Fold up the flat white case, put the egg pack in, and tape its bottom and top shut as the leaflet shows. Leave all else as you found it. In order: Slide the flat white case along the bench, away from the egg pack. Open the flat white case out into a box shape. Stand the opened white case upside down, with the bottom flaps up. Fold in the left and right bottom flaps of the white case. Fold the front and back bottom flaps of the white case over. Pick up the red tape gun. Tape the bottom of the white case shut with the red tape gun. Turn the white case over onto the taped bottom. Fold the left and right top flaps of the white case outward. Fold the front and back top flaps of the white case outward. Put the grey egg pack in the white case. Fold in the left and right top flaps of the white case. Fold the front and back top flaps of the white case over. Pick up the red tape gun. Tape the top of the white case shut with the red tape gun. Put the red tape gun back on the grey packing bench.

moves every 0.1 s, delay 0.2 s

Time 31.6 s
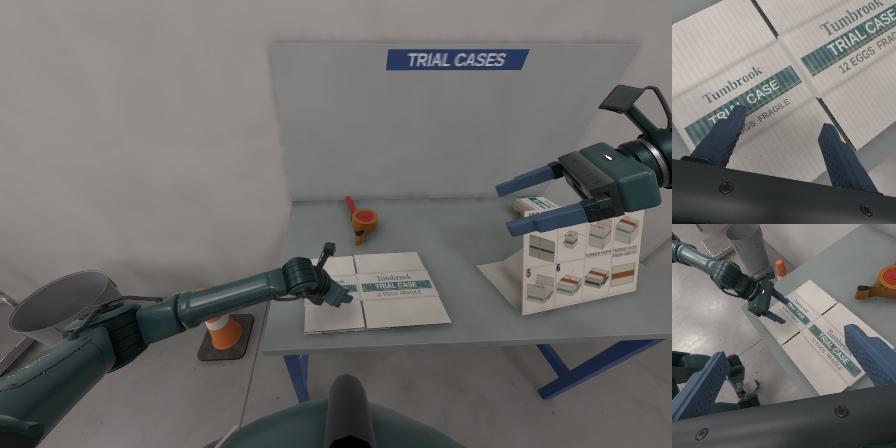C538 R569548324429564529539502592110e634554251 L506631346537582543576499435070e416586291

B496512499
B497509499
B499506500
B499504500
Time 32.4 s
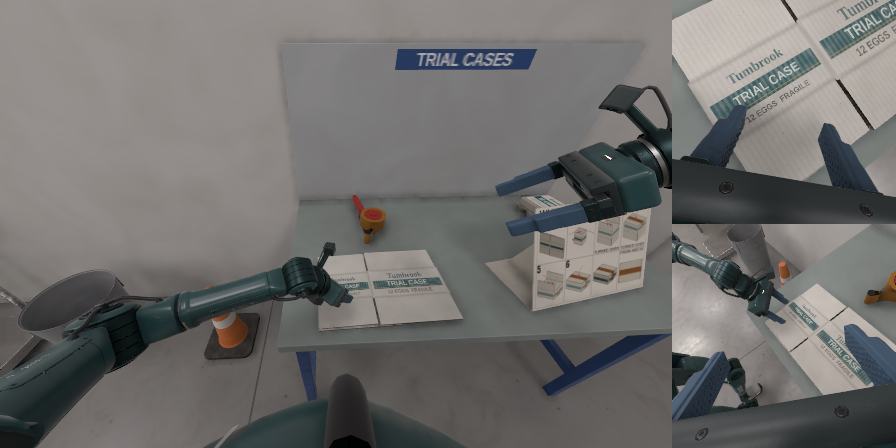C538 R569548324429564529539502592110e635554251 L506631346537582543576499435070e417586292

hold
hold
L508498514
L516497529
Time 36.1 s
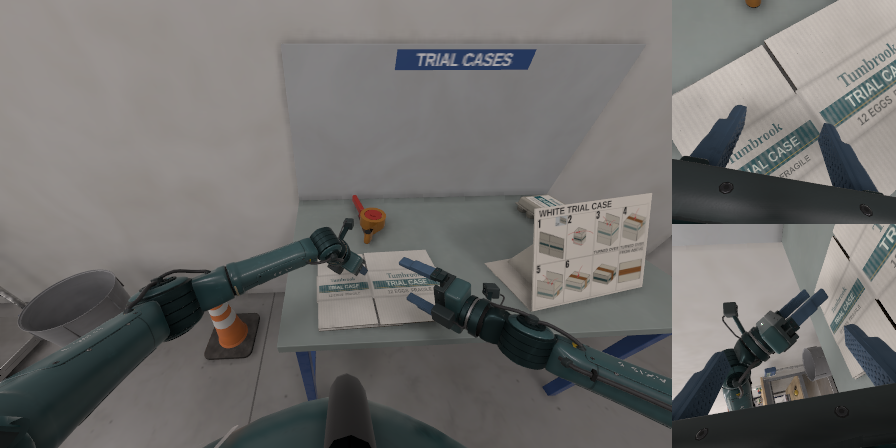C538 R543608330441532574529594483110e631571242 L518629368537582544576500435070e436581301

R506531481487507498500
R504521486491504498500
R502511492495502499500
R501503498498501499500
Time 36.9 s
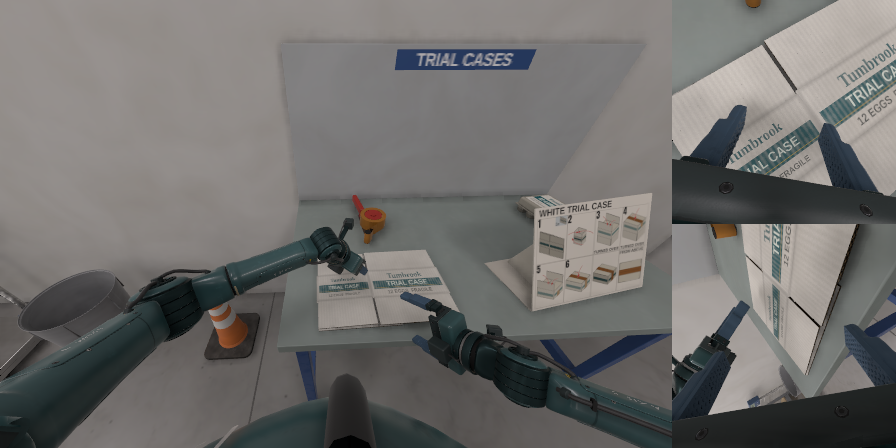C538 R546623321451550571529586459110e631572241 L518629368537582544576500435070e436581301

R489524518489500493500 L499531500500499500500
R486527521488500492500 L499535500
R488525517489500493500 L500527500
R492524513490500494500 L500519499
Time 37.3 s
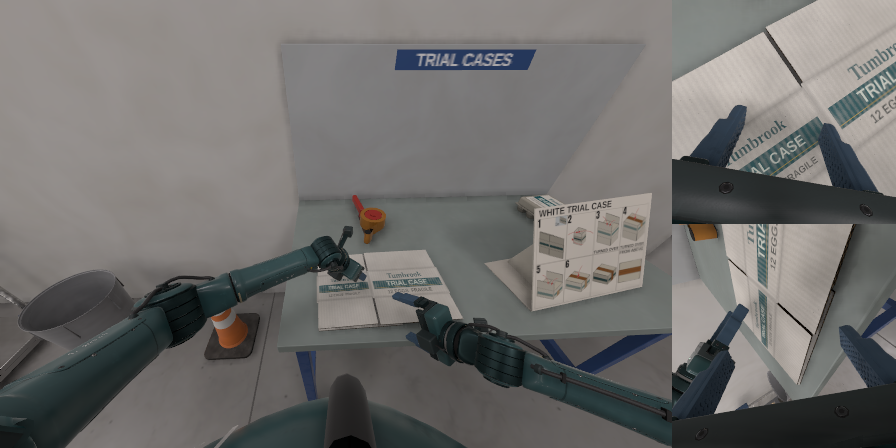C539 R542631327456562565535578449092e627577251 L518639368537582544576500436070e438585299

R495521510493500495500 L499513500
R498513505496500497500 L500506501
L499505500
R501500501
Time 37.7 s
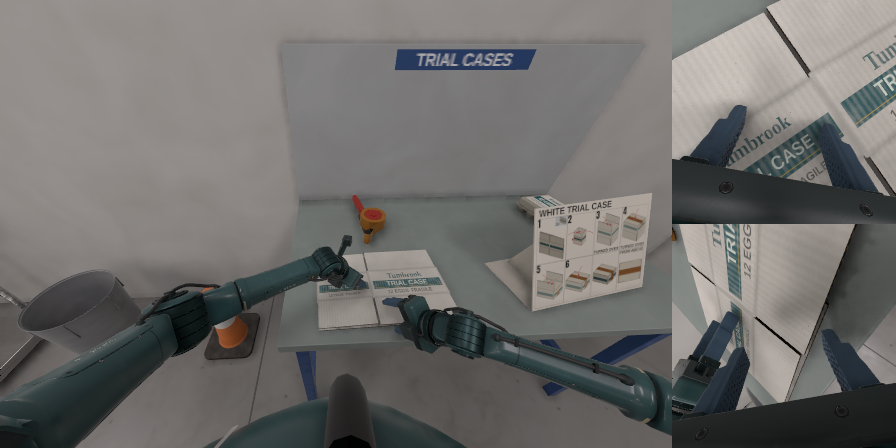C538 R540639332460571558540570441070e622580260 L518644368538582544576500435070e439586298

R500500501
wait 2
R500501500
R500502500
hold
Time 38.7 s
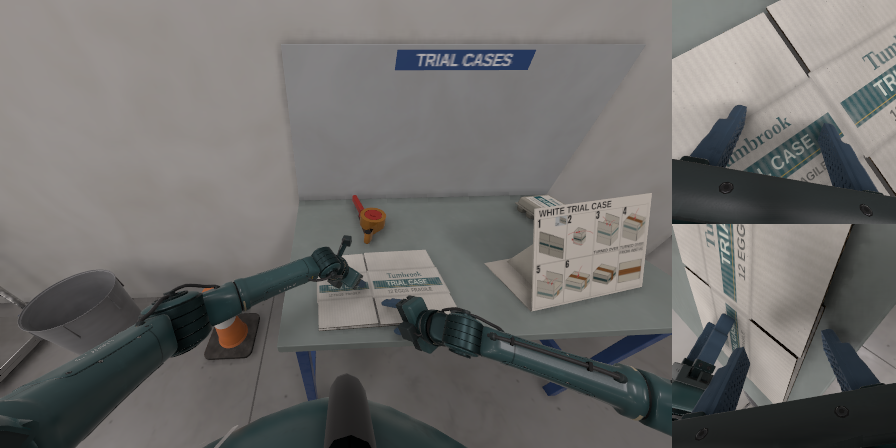C538 R540640332460572557540570441070e621580260 L518644368538581544576499435070e439587298

R500502505
R500502504
R499501503
R499501502
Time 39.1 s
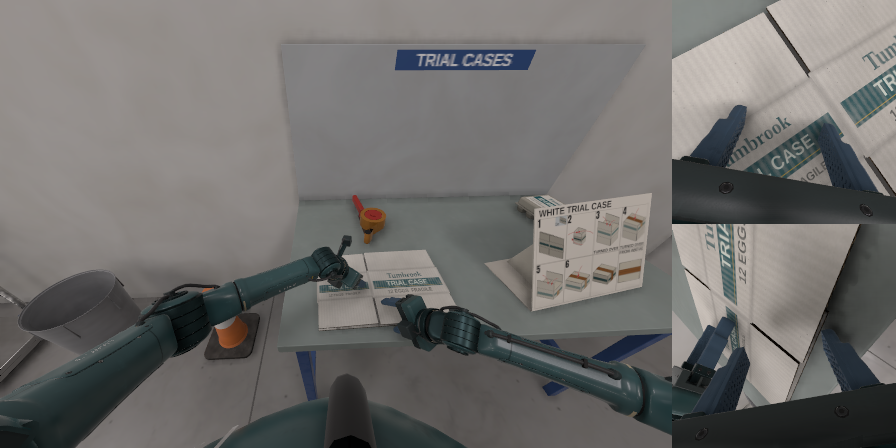C538 R540641334461572558541570441070e621581261 L518644368538581544576499435070e439587298

hold
hold
R501499502503500502500
R502496502507500504500
R503493502511500507500
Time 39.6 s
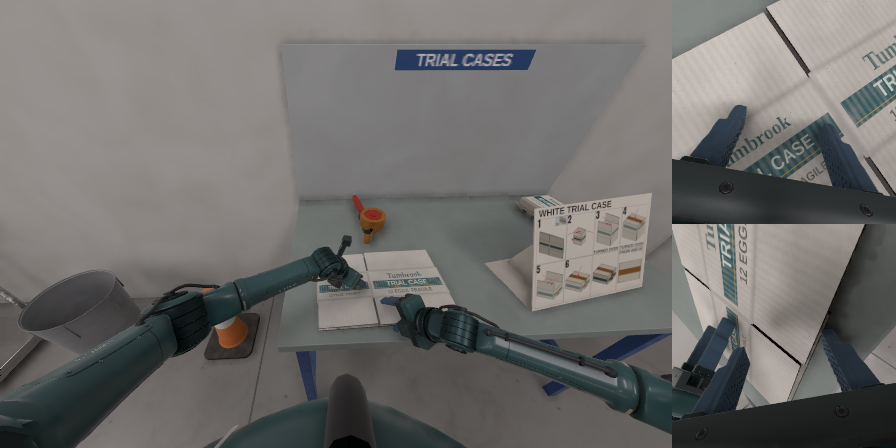C538 R539641334460571558540570441070e621581261 L518644368538581544576499435070e439587298

R502492501514500510500
R502493500515500510500
R502494499515500510500
R502496501515500510500
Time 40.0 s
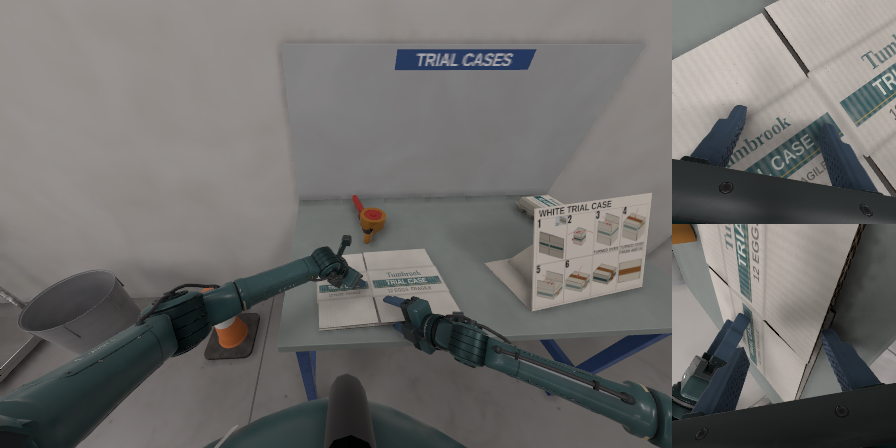C538 R540638334453555569531583454070e622585250 L518644369538581544577499436070e439587298

R501498503514500509500
R499500508509501505500
R496500514504501502500
R493499519502500501500
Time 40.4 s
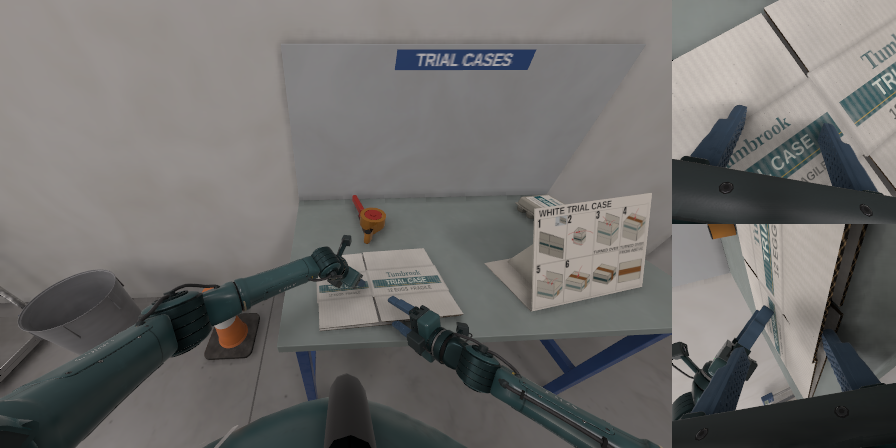C538 R541637335446533577519594472070e615596236 L518644369538581545577500436069e439587298

R491499521501500501460
R493500514498500502460
R497502507494501503460
R500502503492501503460
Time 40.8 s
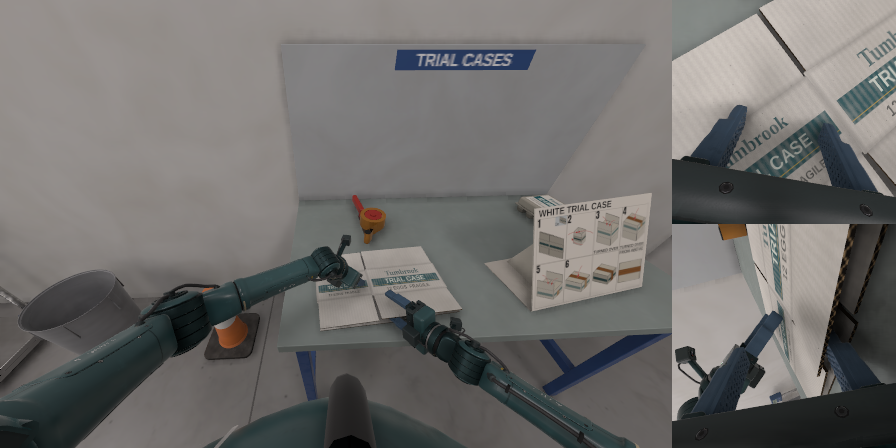C538 R538637341446532578517595473064e613597242 L517644369538581545577500436069e439587298

R501501502492501503460
R500501502492501503460
R500502502492501503500
R501501502492501504500
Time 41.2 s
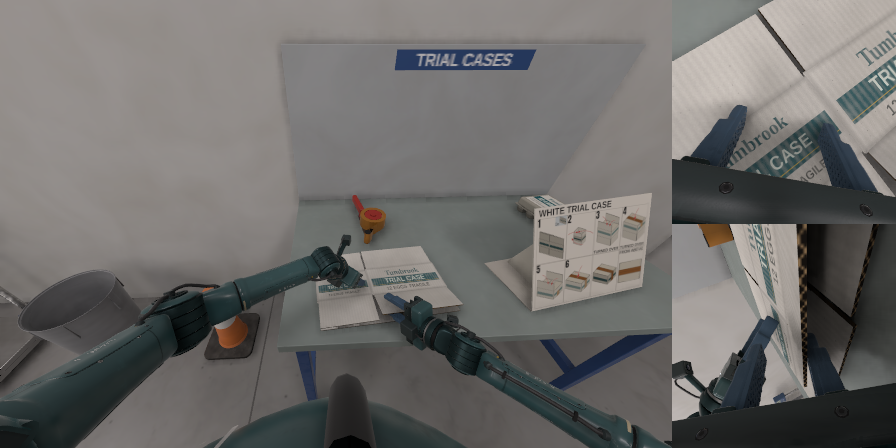C538 R539638342446537575513592463032e615594246 L517644369538581545577500436069e439587298

R501502502492501504500
R501502502492501503500
R501504500492501502500
R501505500493501502500
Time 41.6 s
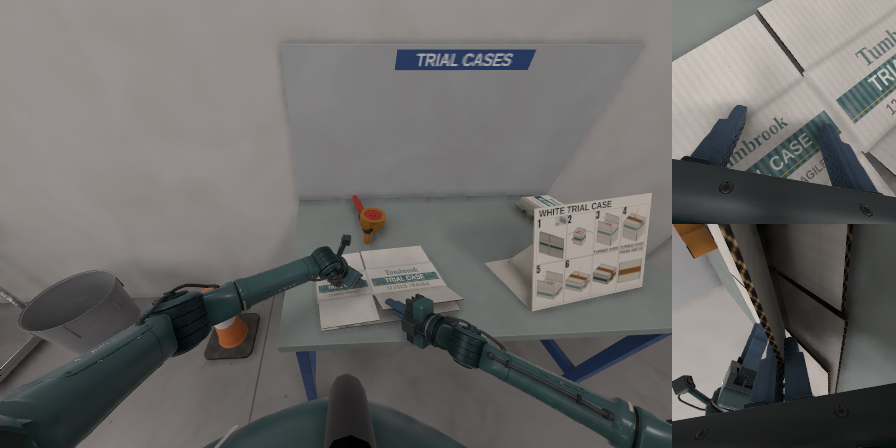C538 R539639342445543571506587452003e618588252 L517644369538581545577500436069e439587298

hold
hold
hold
hold
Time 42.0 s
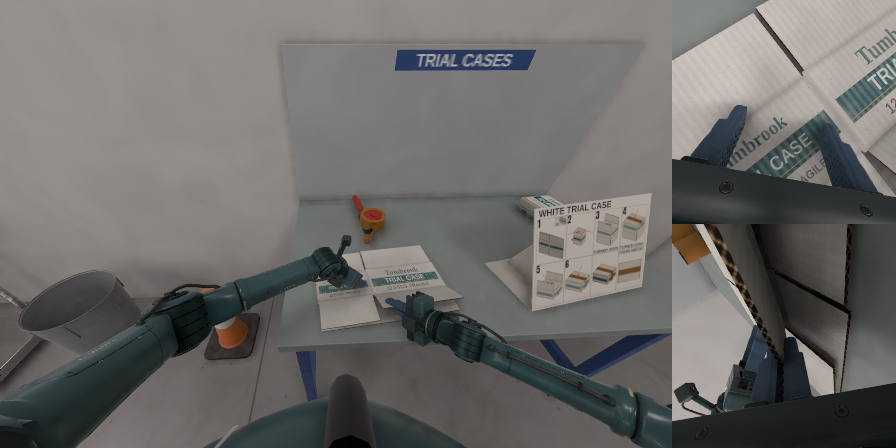C538 R539639342444545570505585448003e619587254 L518644369538581545577500436069e439587298

R501503500498500500515
R501502500499500500500
hold
R500499502
R501500504499498500500
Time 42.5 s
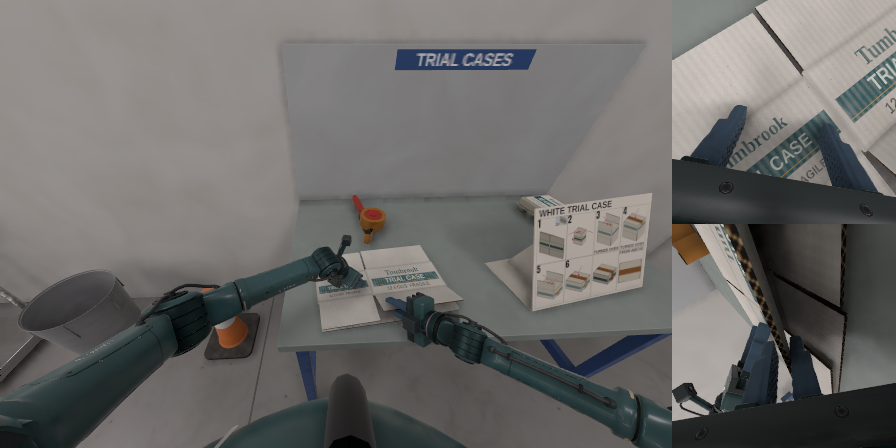C538 R540639342444545570505586448018e619587253 L518644369538581545577500436069e439587298

R502501506499496500500
R503502508498496500500
R504502508498496500500
R503501506
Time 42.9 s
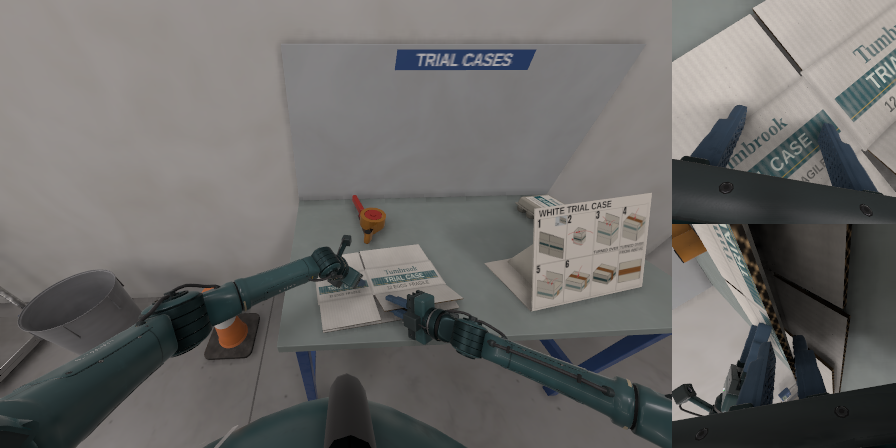C538 R540640344441547566507584447018e620583258 L518644369538581545577500436069e439587298

hold
hold
R500500501499500500482
hold
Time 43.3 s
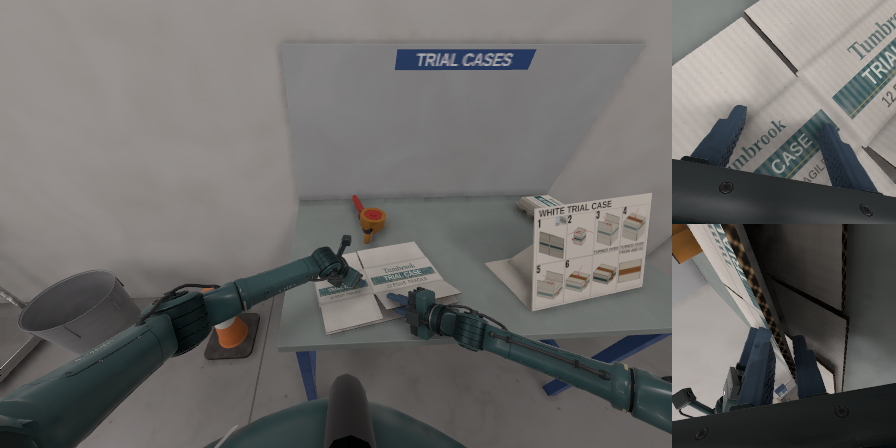C538 R541640345440547564508584446018e621581261 L518644369538581545577500436069e439587298

R500499502500500500500
hold
hold
hold
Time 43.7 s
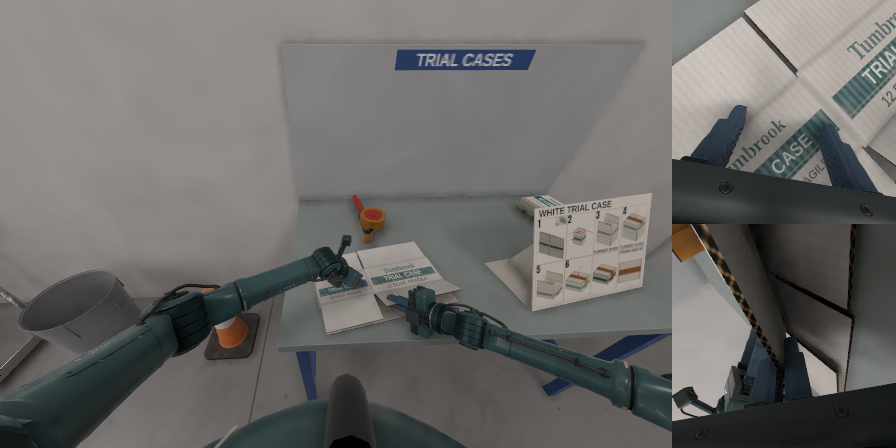C538 R541639345439547564509584447003e621581261 L518644369538581545577500436069e439587298

hold
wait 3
L496494495499504501480
L491485492499508501500
L485485492500511501500
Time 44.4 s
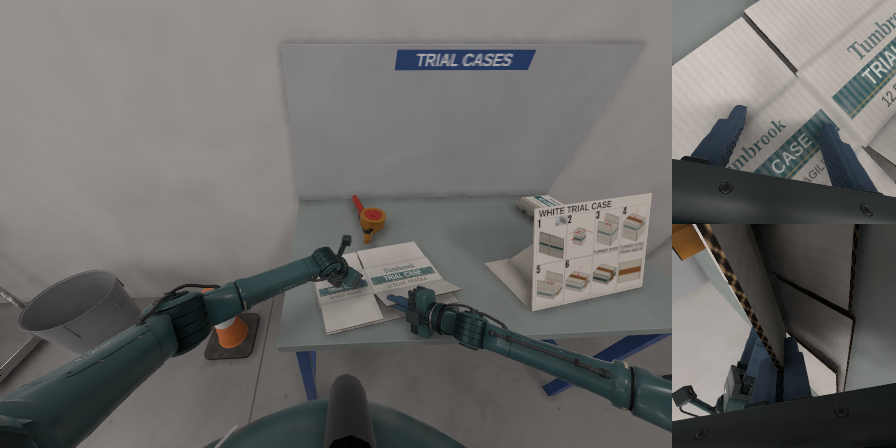C538 R541639345439546565509585448003e621581261 L517644368538581544576500434065e438586298

L481494489500514501500
L479499487499516500500
L478499487499517500500
L478500488500516500500
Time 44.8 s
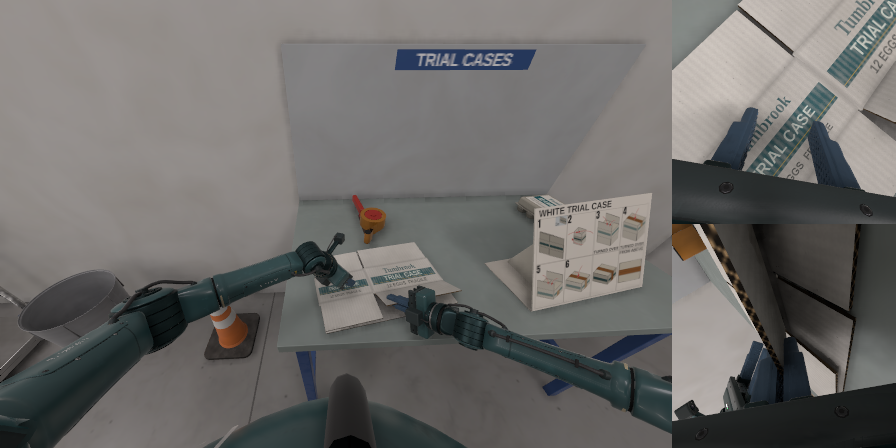C538 R541639345439546565508585448003e621581260 L509640363545582535561500421049e426583298

L479500488500516500500
L478500487499516500500
L478500487499516500500
L481503489500514500500
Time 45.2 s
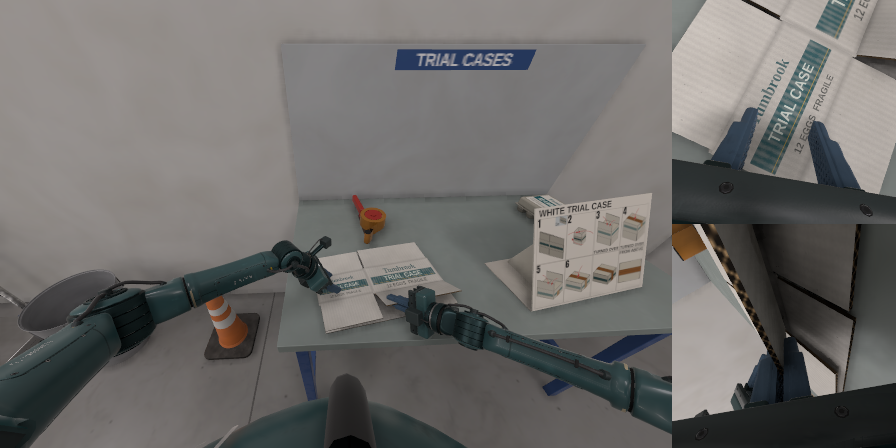C538 R541639345439546565508585448003e621581260 L500639358553582523540500409049e416581295

L485507491500511500500
L491514495499507500500
L496518498
L500513499
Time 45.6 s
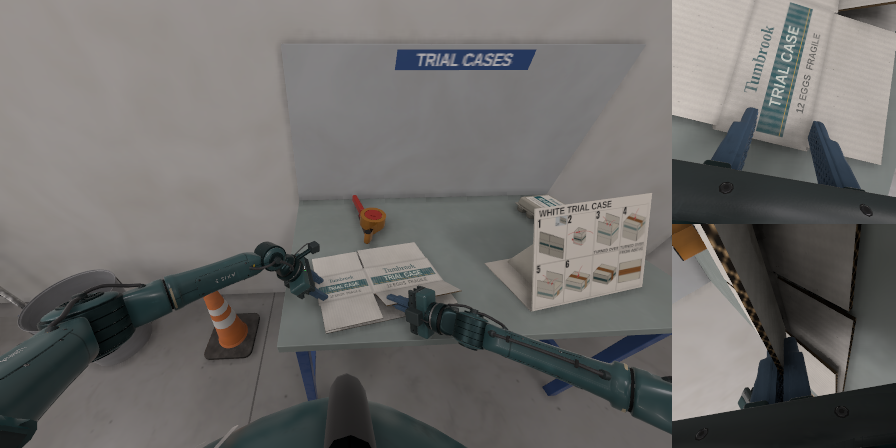C538 R541639345439546565508585448003e621581260 L493642354556582514525500403049e412581293

L500505500
hold
hold
hold
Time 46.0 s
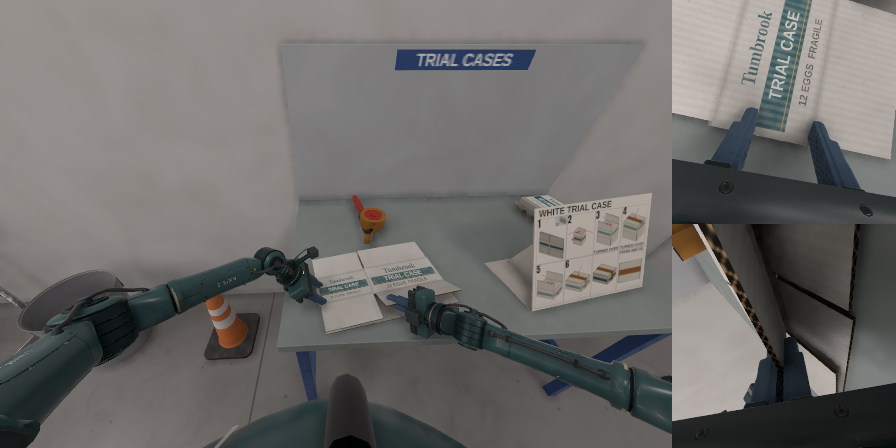C538 R541639345440546565509585448003e621581261 L493645354556582514524500403049e413582292

hold
L500502500
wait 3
L500503500
hold
hold
R500497499500499500500 L499503500500500500500
R500490499503498498500
R499485499506498499500 L498503500501501499500
R498484498508498501500 L498503500501501498500
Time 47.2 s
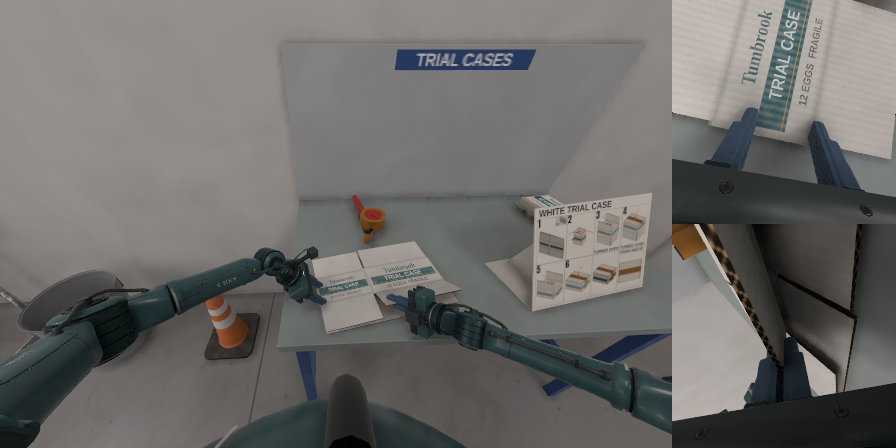C538 R541637345440545566511586450003e621581260 L493645354557581514524500403049e413582292

R495482496509499502500 L497503500501500497500
R493479495510499502500 L496503500501500497500
R490477495512499503500 L496503500501500496500
R488477495513498504500 L497503500501500496500
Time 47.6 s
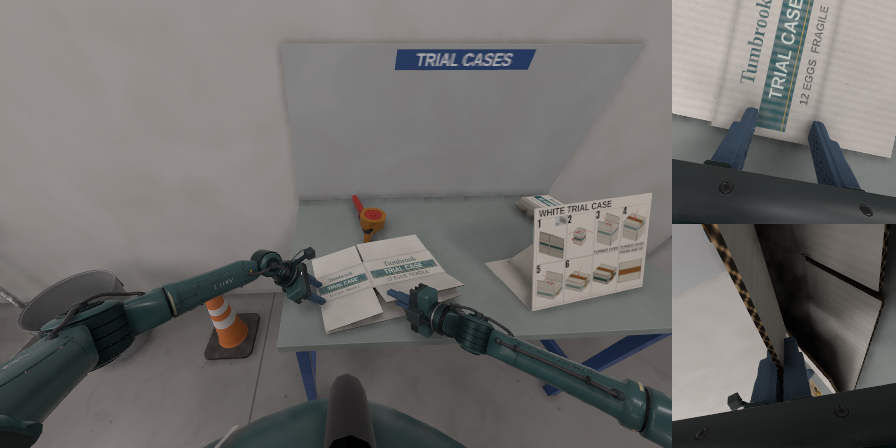C538 R539630344439535571509592462003e620586252 L493645354561578515523500403050e412583291

R485476495511498504500 L497503499501500496500
R481475494509498503500 L497503499501500496500
R478475494 L497503499502500495500
R476476494501499502500 L498502499502500494500
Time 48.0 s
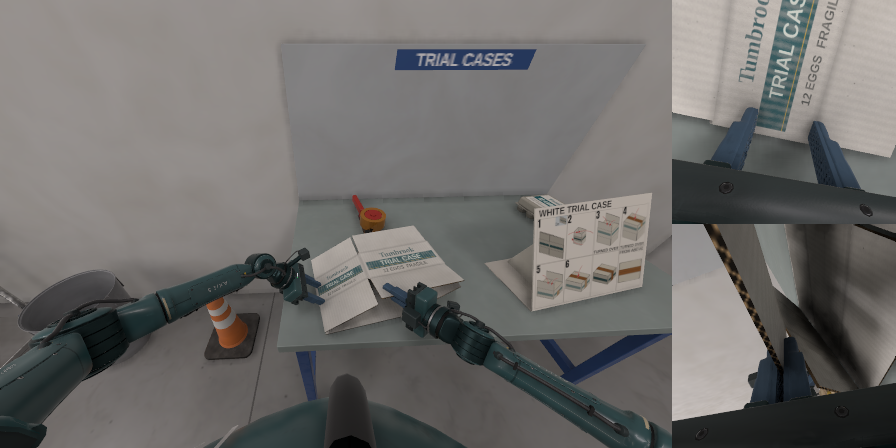C538 R533619342438521576506597478003e616593244 L492644353566573516523500403049e410585288

R473477494 L498500500502500492500
R471480494 L499498500502500490500
R470483493 L499497500503499490500
R469486493 L499495499503499490500
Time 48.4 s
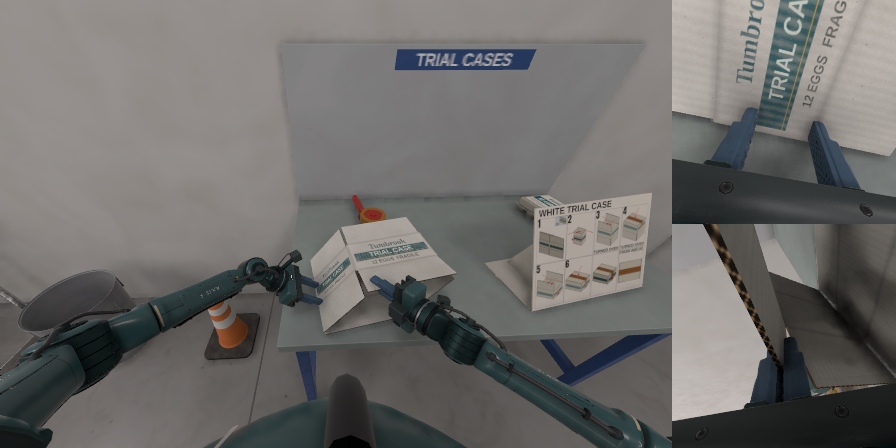C538 R523609339438519576505598480003e614595248 L491644353575564518523499403049e408588284

R467489493 L499494499503500489500
R467492492 L498494499503500489500
R466496492 L498494500503500489500
R466499491 L497494500503500489500
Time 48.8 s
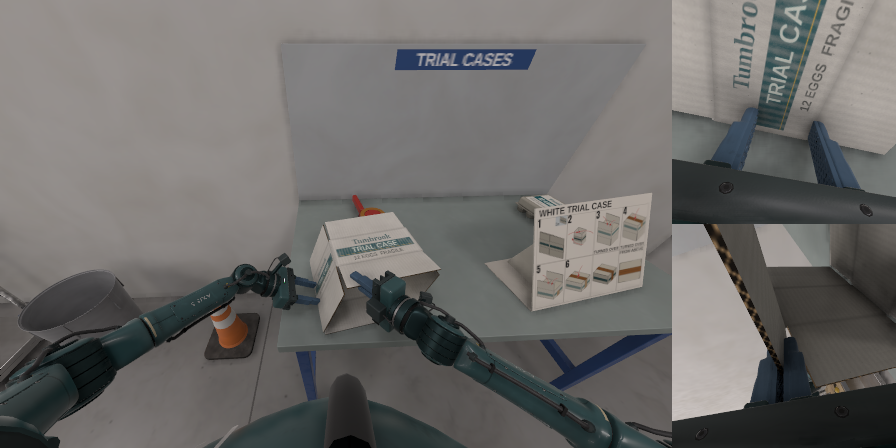C538 R510603336438519576505598480003e606599253 L489642352583551520524500403049e408592278

R466502491 L496495499503500489500
R466505491 L494495498502500489500
R468508492 L493496498502500490500
R469510492 L492497499502499491500
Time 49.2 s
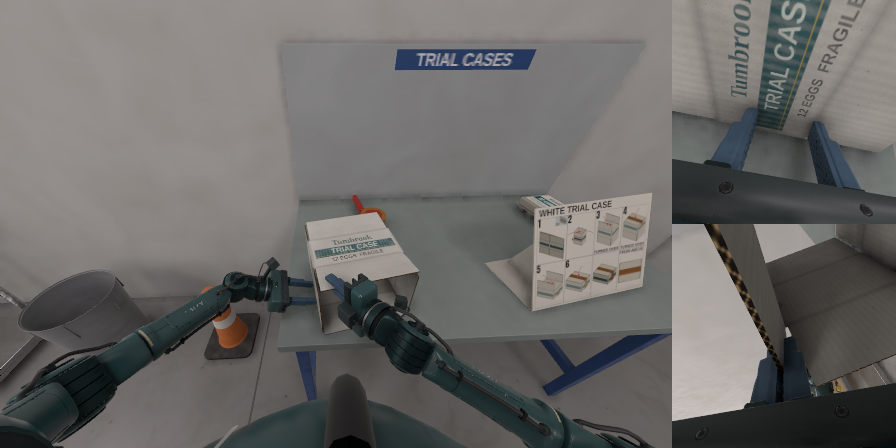C538 R495602333437518576504598481003e594606255 L486640352590537522523500403049e409596274

R472512493 L492499499502499492500
R475514493499499499500 L493500498502500492500
R477515494 L492500498502500493500
R480515495 L492500498501500494500
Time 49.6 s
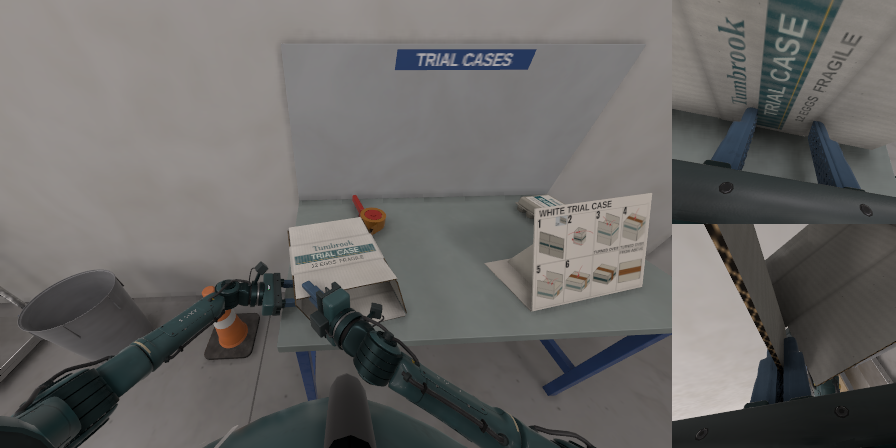C538 R483606329437517575504598481003e583611253 L483639351594524523524500403049e411599271

R484513496 L493500498501500496500
R489511496 L495500499500500497500
R495507498 L497500499
L499500500
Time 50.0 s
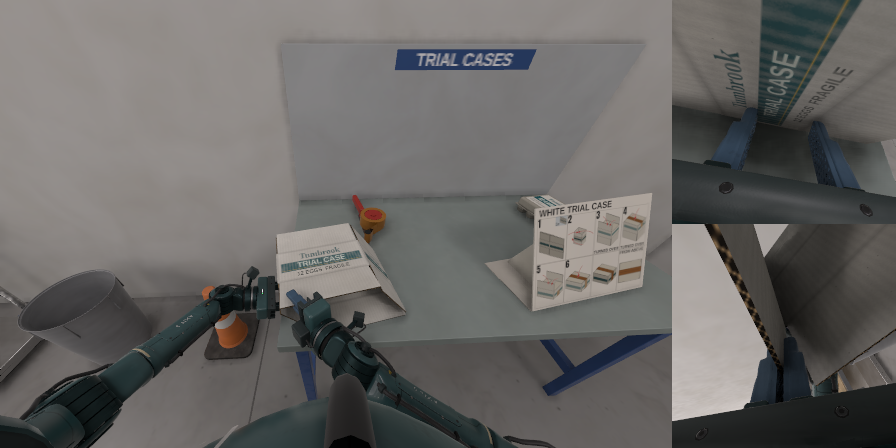C538 R476610328436518575505598481003e576614251 L480639350596518523524500403049e412600270

hold
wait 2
R503501501
R512495503 L505500501500500503500
R523489506 L506499502500500505500
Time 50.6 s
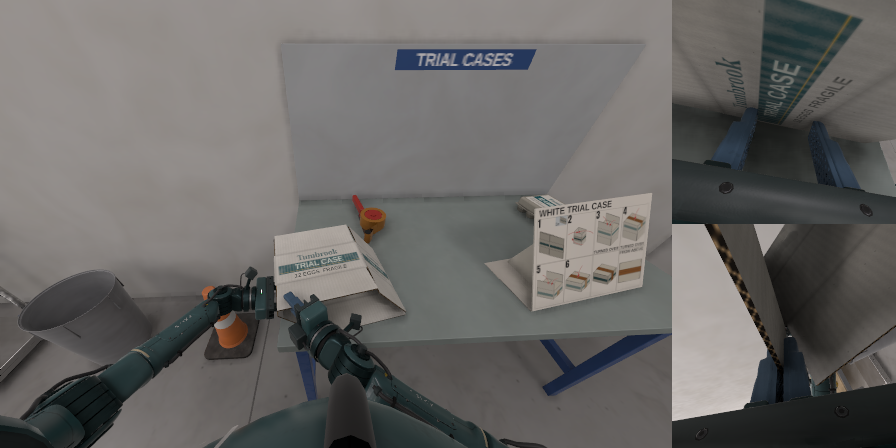C538 R475611327436518575505598481003e576614251 L480639350596517523524500403049e411600270

R531485509 L492494498499500503500
R535485510 L473489494
R537489510 L465486492
R536493510 L468484492500500500483
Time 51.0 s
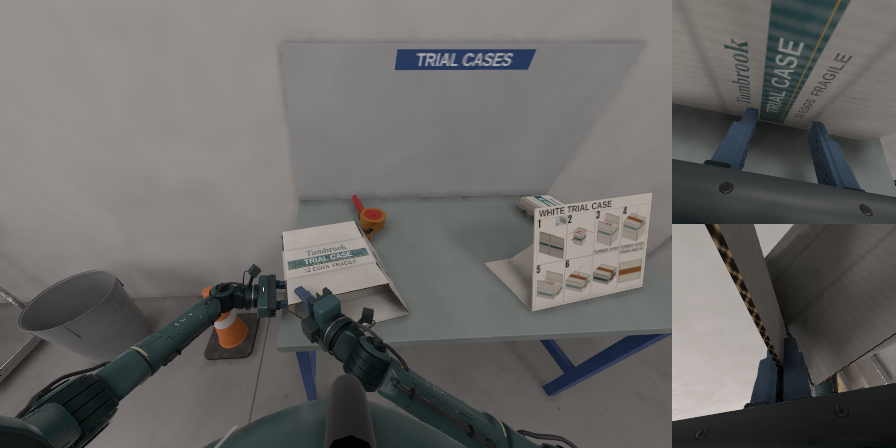C538 R485605330436518575504598480003e587609254 L477637350595522523524500403049e406598268

R530497508 L474477494
R521500506 L481471496
R510502503499501499500 L486466498
R504502502 L487463498
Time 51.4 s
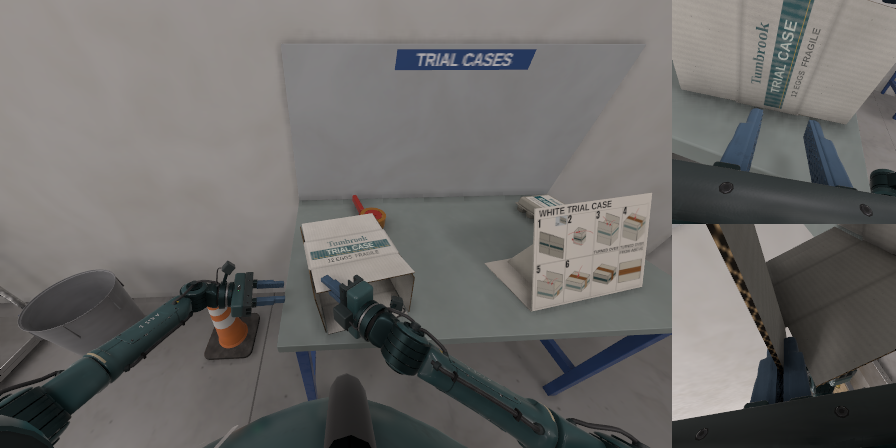C538 R498602333436518575504598481003e599604255 L465629347595522524524500403033e397593263

L488461498
L489461498
L489463498
L490465499
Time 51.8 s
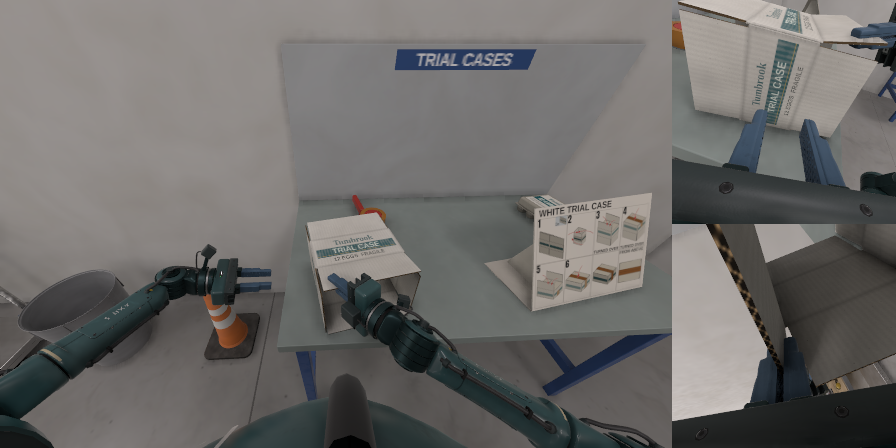C538 R500602334436518575504598480003e599604255 L460612345595522523524500403032e388585261

L494478499
hold
hold
hold
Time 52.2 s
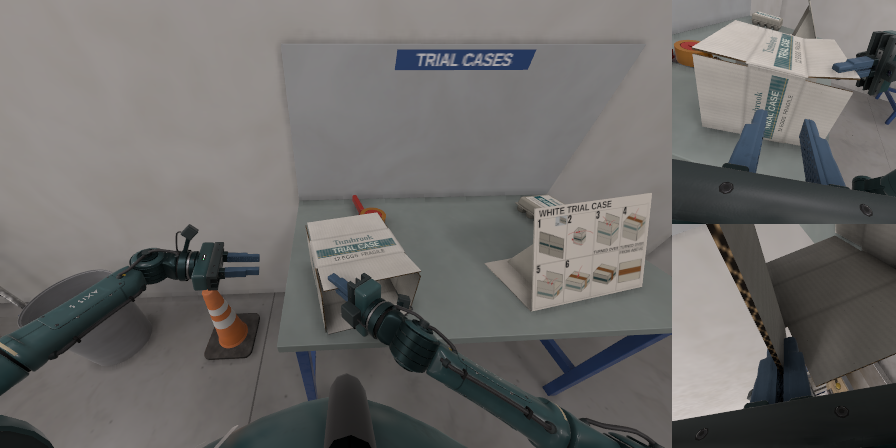C538 R500602334436518575504598480003e599604255 L456601344595522523524500403032e385580260

hold
hold
L500501501
hold
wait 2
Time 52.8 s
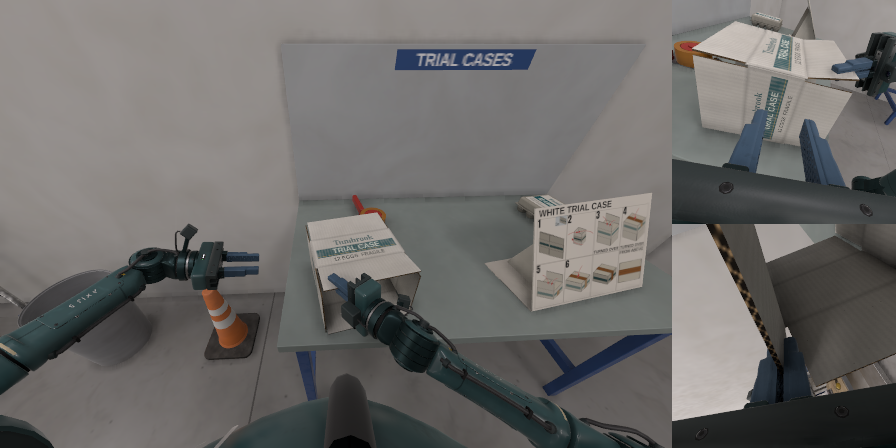C538 R500602334437518575504598480003e599604255 L456601345595522523524500403032e385580260

R498483509492501498500
R495464516485502497500
R492458519484503497500
R491462520485504497500
R491465521485506497500
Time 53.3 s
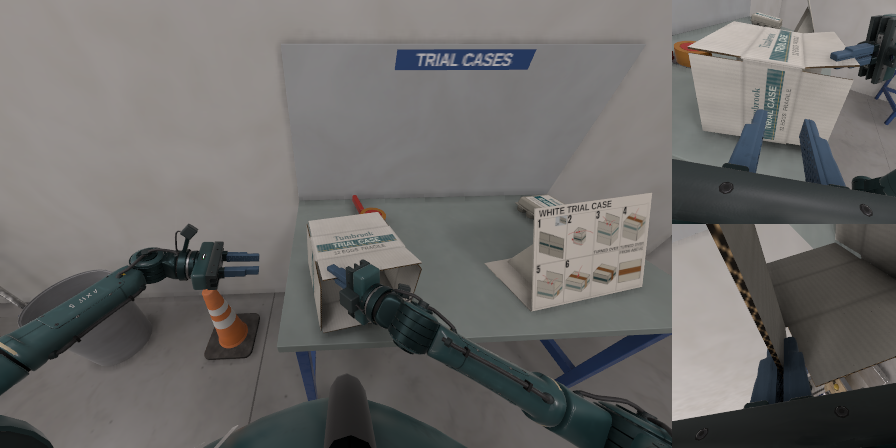C538 R499593338439531573506594466003e598596271 L456601345595522523524500403032e385580260

R491467522485507497500
R492472522485508498500
R494476522486508498500
R497482523487510500500
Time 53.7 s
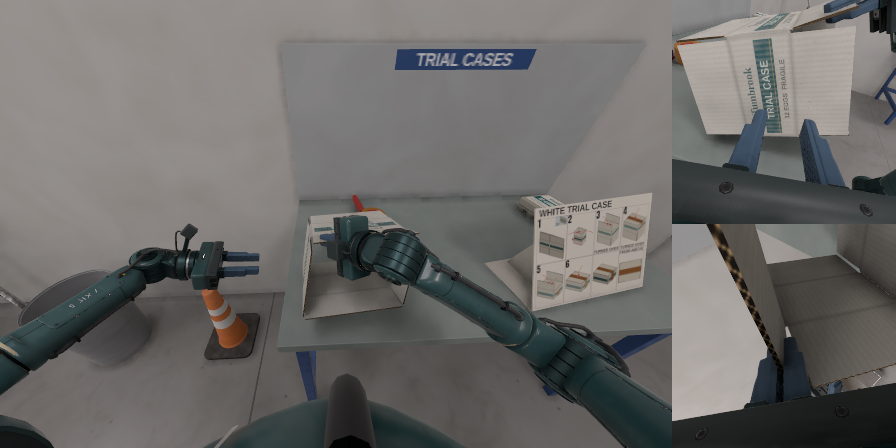C538 R495578347447550569506583444003e585585290 L456601345595522523524500403032e385580260

R500486524487512501500
R501489523487512501500
R500490523488511501500
R500490523488512501500
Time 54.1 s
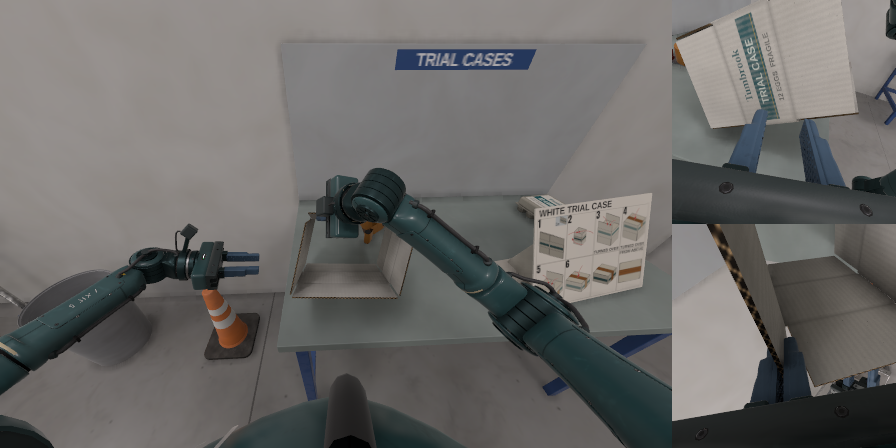C538 R494571357458565564496569427003e574576299 L456601345595522523524500403032e385580260

R501490523488512501500
R503493521488512502500
R507498520488512503500
R511502519488512504500
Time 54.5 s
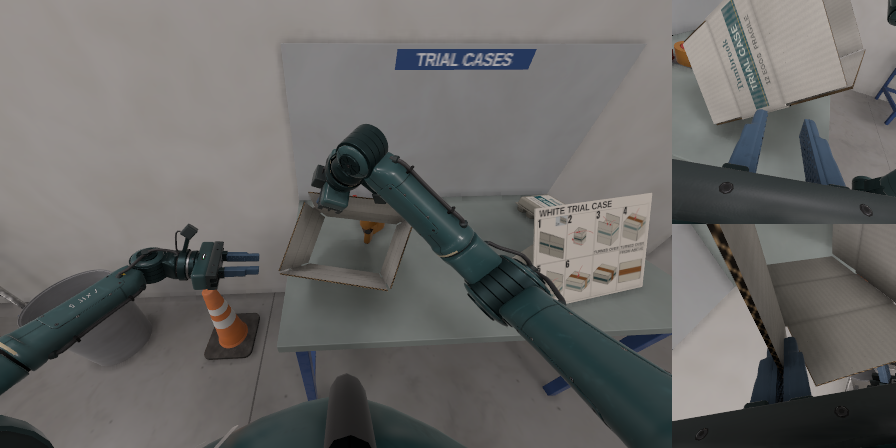C538 R494567367467576556481553418003e565567304 L456601345595522523524500403032e385580260

R513504519488512505500
R513505517489512505500
R514505518489513504500
R514506517489512504500
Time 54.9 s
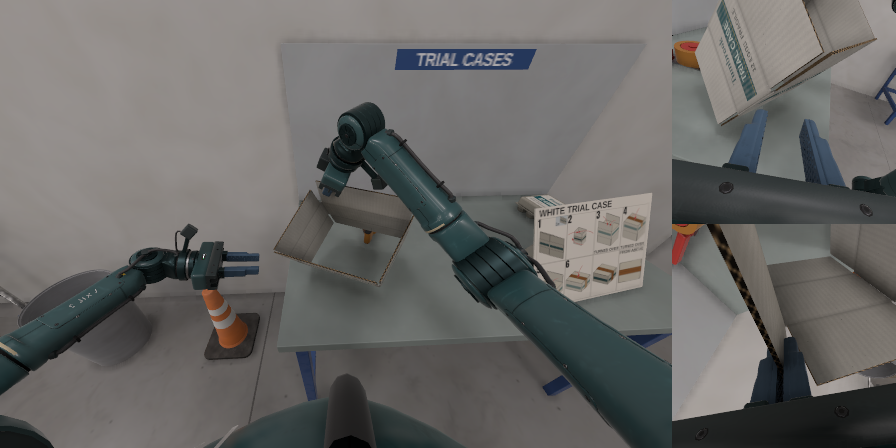C538 R499568376471583547463535414003e561563306 L456601345595522523524500403032e385580260

R515508517488512506500
R516513515488511507500
R517517513489510508500
R518520511489509508500
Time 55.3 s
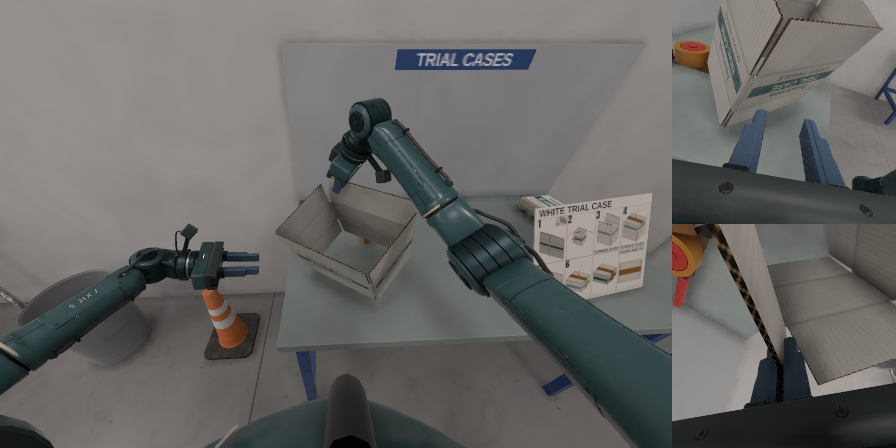C538 R505571384471588537445516418003e558557308 L456601345595522523524500403032e385580260

R518520510489509508500
R511512507493506505500
hold
R500499500499500500500
